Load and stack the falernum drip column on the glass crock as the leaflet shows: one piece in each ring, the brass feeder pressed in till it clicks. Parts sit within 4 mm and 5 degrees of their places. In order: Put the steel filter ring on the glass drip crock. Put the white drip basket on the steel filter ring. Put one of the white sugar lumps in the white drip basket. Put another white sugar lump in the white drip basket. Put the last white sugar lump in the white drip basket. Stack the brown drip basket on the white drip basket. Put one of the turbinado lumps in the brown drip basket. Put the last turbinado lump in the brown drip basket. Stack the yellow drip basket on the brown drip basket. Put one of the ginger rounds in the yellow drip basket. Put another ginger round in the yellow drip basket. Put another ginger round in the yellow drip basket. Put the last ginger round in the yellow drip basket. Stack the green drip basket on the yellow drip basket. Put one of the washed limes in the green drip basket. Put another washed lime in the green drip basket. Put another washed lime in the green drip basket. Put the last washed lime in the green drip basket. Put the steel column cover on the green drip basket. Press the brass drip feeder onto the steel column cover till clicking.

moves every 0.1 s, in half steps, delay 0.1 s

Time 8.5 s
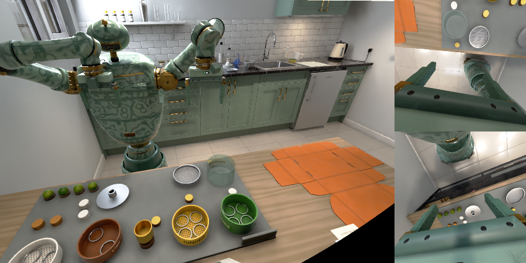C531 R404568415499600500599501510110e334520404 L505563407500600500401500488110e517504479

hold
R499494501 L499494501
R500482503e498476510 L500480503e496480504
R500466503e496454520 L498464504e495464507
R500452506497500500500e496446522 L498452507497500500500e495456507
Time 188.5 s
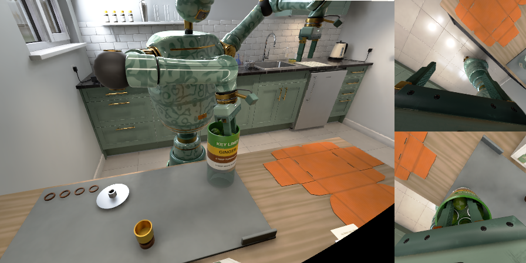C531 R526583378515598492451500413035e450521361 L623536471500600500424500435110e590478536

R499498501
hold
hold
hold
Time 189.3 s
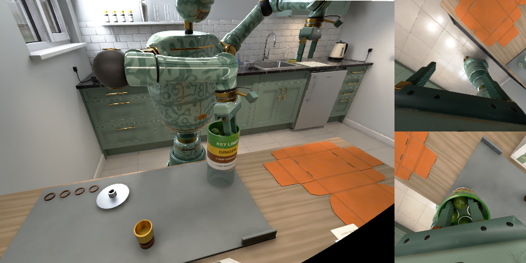C531 R526580378516598492451500413035e449520361 L623536471500600500424500435110e590478536

R499456501
R497454500500500500509
R479460498500500503500
R455472492
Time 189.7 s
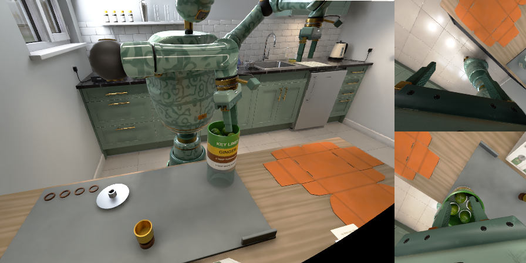C531 R526571377515598492451500413044e448516362 L623536471500600500424500435110e590478536

R430490486501500501500
R409504483503500503500
R402514482503500506500
R402518482
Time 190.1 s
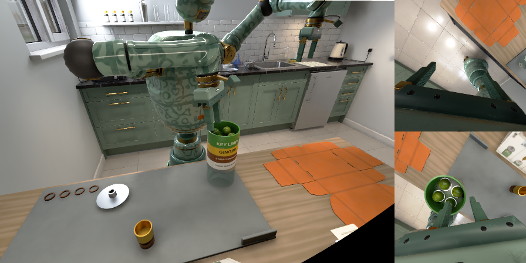C531 R509570374514599493451500413044e434515362 L623536471500600500424500435110e590478536

R403518483501500504500
R402518482503500506500
R400520480503500506500
R399520481
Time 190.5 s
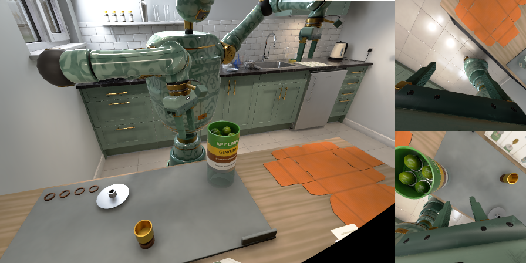C531 R487574371511599495451501413044e412520368 L623536471500600500424500435110e590478536

R399520481500500506500
R400520483501500507500
R400520483
R400520480501500504500
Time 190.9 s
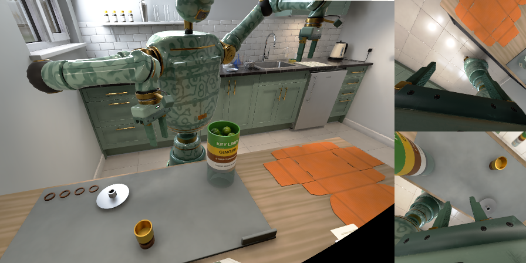C531 R465578367508600496451500413044e392528379 L623536471500600500424500435110e590478536

R400518480503500506500
R400518480503500506500e452534569
R400522480501500507500e455530569
R402528482e462520568
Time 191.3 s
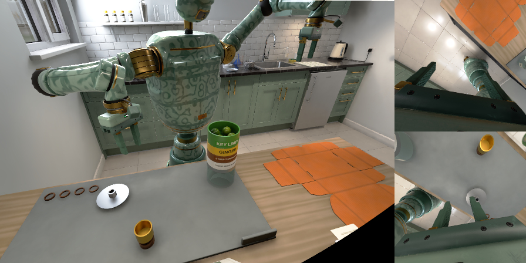C531 R444582363506600498451501413044e378536395 L623536471500600500424500435110e590478536

R409542483500500506500e470518562
R419558485503500506500
R440574487503500506500
R458588493e495512518
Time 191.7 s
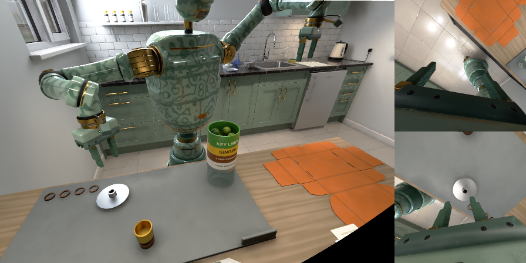C531 R425593360503600500451501413044e371540409 L623536471500600500424500435110e590478536

R476594495498500504500e501520507
R489592497500500503500
R496572498
R499550501e505490485
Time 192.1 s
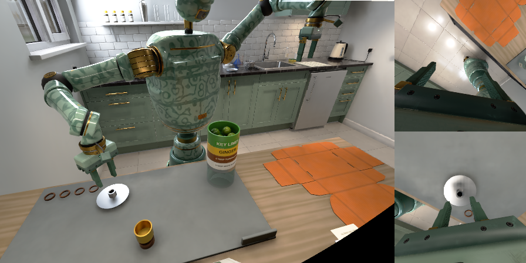C531 R421614360501600501451501413044e371543410 L623536471500600500424500435110e590478536

R500526500499500501500e503490489
hold
hold
hold
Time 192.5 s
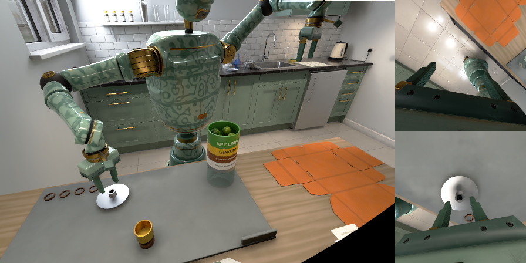C531 R421619360500600500451500413044e372542408 L623536471500600500424500435110e590478536

hold
R501524501e503492489
R501550504e508478473
R498550504e513478469
R499538501e512488475
